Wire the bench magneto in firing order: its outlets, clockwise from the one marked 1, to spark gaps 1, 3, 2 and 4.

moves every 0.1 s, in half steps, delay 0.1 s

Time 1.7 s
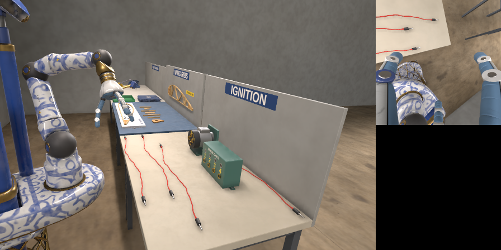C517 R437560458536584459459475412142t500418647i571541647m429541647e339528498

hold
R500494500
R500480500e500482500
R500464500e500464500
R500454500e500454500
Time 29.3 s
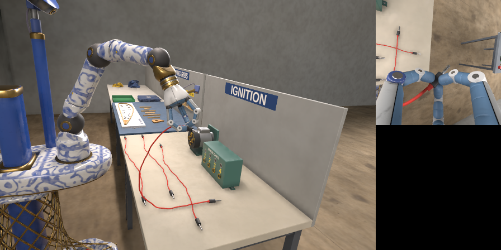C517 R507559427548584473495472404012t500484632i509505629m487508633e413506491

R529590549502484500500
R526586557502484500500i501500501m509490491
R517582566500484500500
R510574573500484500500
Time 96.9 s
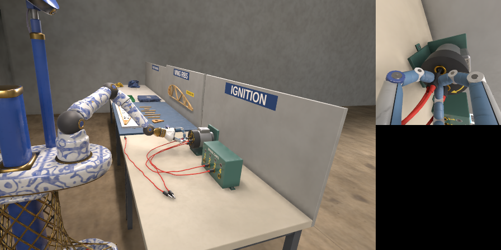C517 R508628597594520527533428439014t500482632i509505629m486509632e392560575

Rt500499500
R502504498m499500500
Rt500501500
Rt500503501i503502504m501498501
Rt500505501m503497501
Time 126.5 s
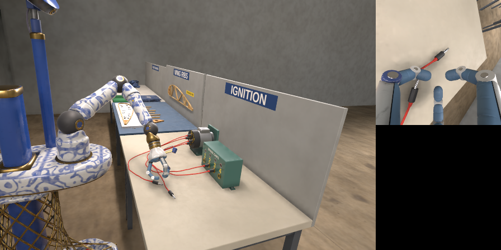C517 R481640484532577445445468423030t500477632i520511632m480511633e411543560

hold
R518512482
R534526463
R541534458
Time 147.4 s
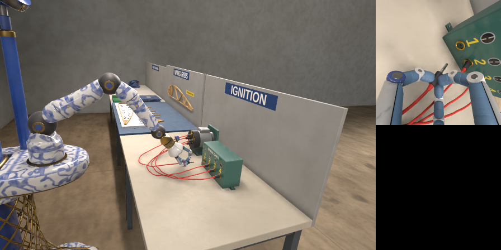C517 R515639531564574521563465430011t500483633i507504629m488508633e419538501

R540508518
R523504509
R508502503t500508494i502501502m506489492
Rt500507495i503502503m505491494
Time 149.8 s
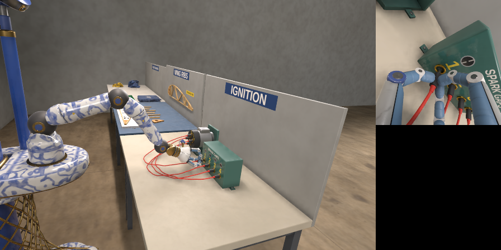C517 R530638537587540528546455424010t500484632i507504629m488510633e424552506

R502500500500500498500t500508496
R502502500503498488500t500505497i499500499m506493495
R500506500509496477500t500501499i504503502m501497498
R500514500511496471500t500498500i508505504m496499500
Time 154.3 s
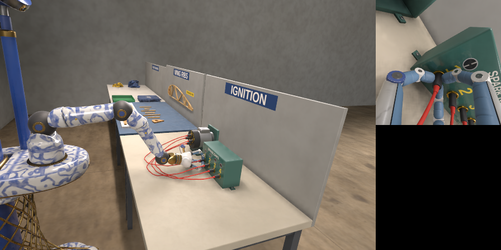C517 R534639539593518533537451422016t500483632i513508631m487508631e428565505

R442476480497500510500t500488501i510506501m487507501
R440466480492500519500t500484502i514508503m484509503
R440458480489500529500t500485507i516509509m481511509
R442450478488498535500t500484513i517509514m480511514
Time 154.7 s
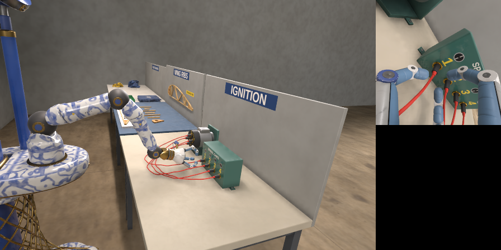C517 R521633534590531532544452424049t500467635i527516635m471517635e423546502

R444444480486498535500t500485512i515508512m485509512
R450438483486500535500m493504506
R455434485486500537500t500495502
R461434484486500537500
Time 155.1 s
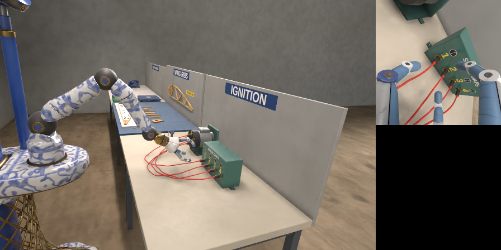C517 R509621530578555528555458428081t500453647i541524647m457525647e410526498

R465434484488500533500
R469442489491500523500t500499500
R477454491494500515500
R488474495
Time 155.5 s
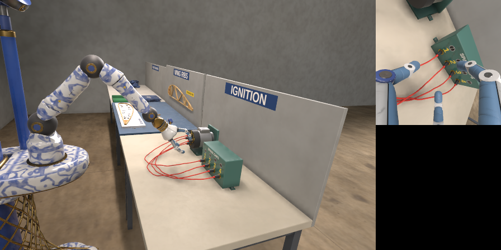C517 R502610528567570524562464430081t500452647i542524647m457525647e401516493

hold
R500500500
hold
hold
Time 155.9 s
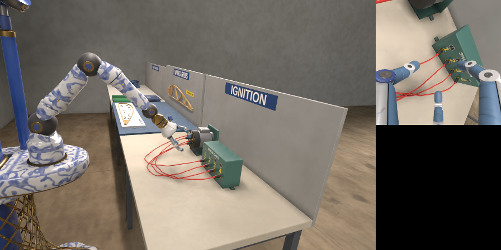C517 R501609527567571524562465430082t500451647i542524647m457525647e400515492

hold
hold
hold
hold
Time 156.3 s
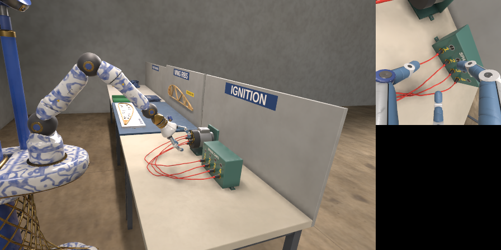C517 R501609527567571524562465430082t500451647i542524647m457525647e400515492

hold
hold
hold
hold
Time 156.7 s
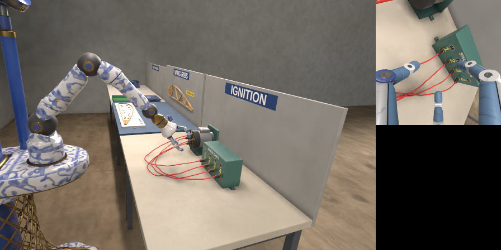C517 R501609527567571524562465430082t500451647i542524647m457525647e400515492

done
